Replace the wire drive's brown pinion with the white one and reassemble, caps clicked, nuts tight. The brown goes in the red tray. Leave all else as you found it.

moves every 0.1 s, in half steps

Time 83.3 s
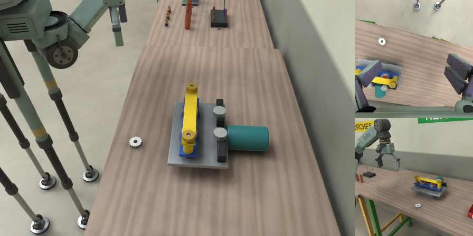C545 R461603433500600500486500599120e458586512

hold
R500494500
R500480500e500482500
R500466500e500464500
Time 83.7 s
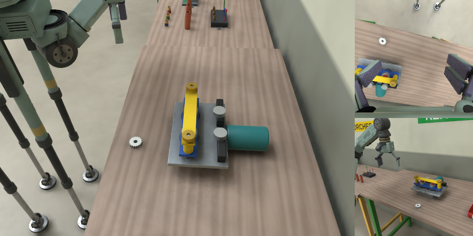C545 R461600433500600500486500599120e458584512

R500460500e501458503
R500470500e501466503
R500484500
hold
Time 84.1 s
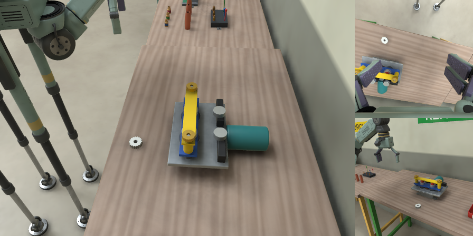C545 R460594433500600500486500599120e458577512

hold
hold
hold
B500497498
B499491492
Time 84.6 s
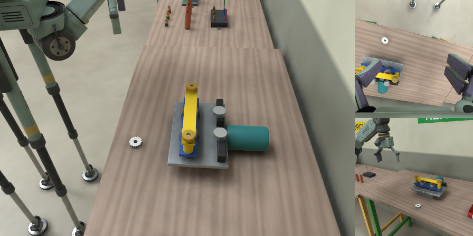C545 R460594432500600500486500599120e458577511

B498483485
B496476479
B495469474
B495466471
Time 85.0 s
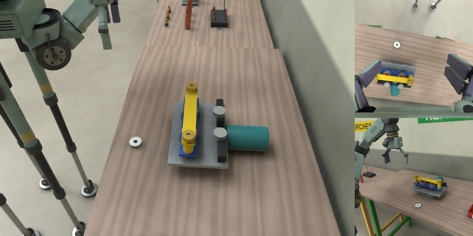C545 R458594412500600500493500600120e460577494

B495464469
B495463468
B495464469
B495466471
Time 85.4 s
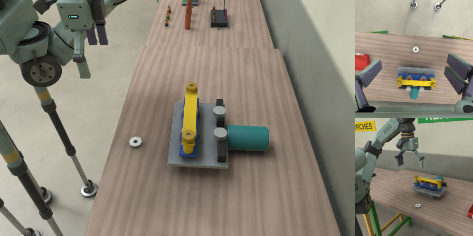C545 R452594385500600500502500600120e463577466

B495471475
B497478481
B498485487
B499493494
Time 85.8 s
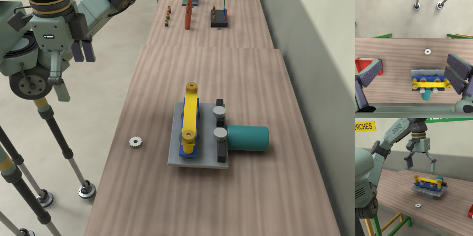C545 R448594370500600500508500600120e462577448

hold
hold
hold
hold
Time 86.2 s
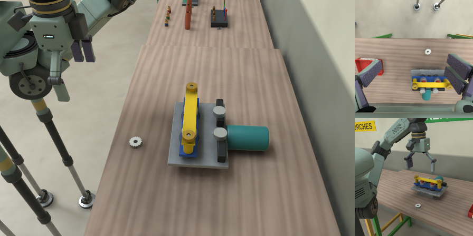C545 R448594370500600500508500600120e462577448

hold
hold
R509498499500506500460e497498501
R518498499500512500460e494496504
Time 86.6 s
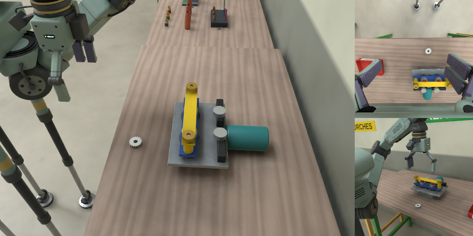C545 R449594370500600500511500599118e462577448

R533504499500518500460e500502504
R548512498500524500460e507510505
R564524496500528500460e514520503
R578532495500528500460e519528501
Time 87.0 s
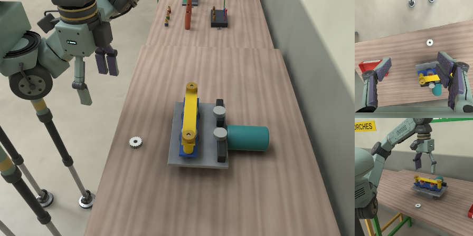C545 R461598369499600500529500596086e463579449

R586538497500528500460e522534500
R592544497501528498462e524538499
R595548496499528497500e526542495
R594550493499528497500e516528498
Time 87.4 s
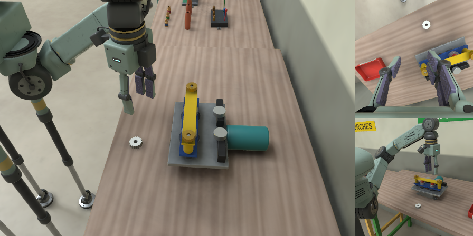C545 R481607369499600500549500587050e469587448

R591552494499528497500e509516499
R588550497501528498500e513522495
R577546497500526500500
R564542496499526497500
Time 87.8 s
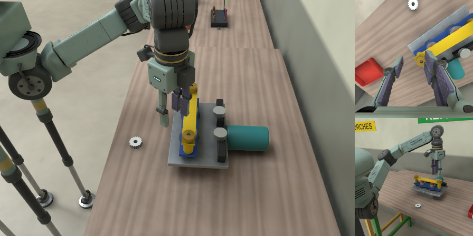C545 R499618368499600500566501576044e472593446

R549536496499522497500
R538530496499514497500
R527524498499508497500
R513518499
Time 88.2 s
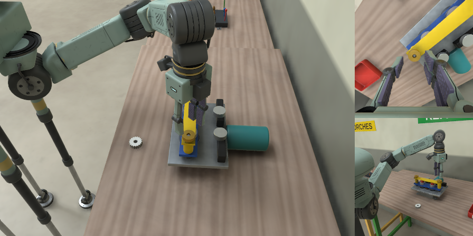C545 R506624368500600500573500568044e475598445

R504508500500500500500
hold
hold
hold
R500508500e498496506
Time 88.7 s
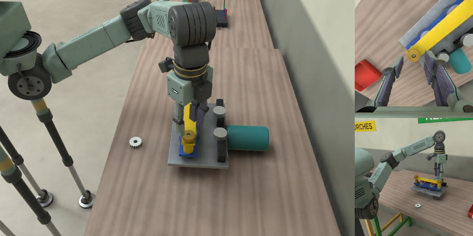C545 R506625368500600500573500569044e475598445

R500518500e494492510
R498526499e493490512
R498532499e495498511
R500528500e501508509
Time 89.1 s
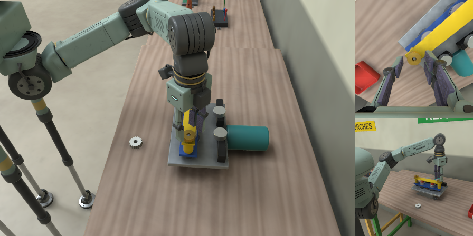C545 R506630367500600500573500569044e474597447

R500522500
R502512501
R500508500
hold
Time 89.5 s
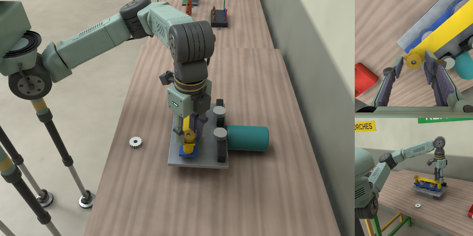C545 R506634367500600500573500569044e474599448

hold
R500500500500500500479
hold
hold
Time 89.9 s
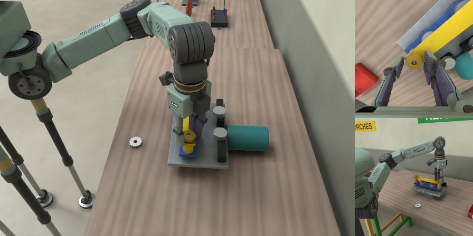C545 R506634367500600500573500569040e474599448

hold
hold
hold
hold
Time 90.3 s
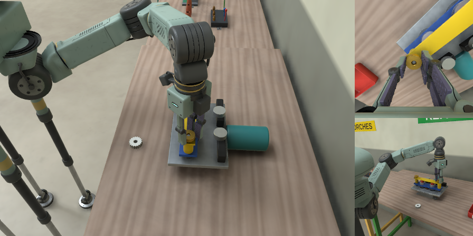C545 R506634367500600500573500569030e474599448

hold
R500500500500498500490
R500500500500484500500
R500500500500464500500
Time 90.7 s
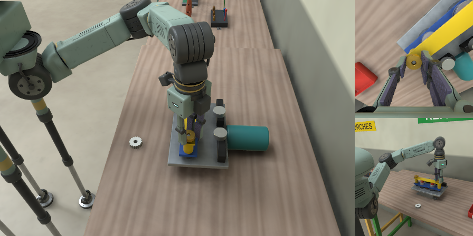C545 R506634367500600500569500572029e474599448

R500500500500432500500
R500500500500404500500
R500500500500390500500
R500500500500392500500
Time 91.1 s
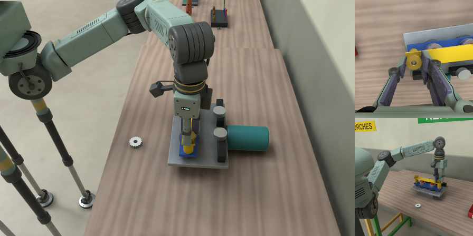C545 R506634367500600500511500599029e472594448

R500500500500390500500
R500498500500388500500e491484501
R500498500500388500500
R500498500500390500500e497496501
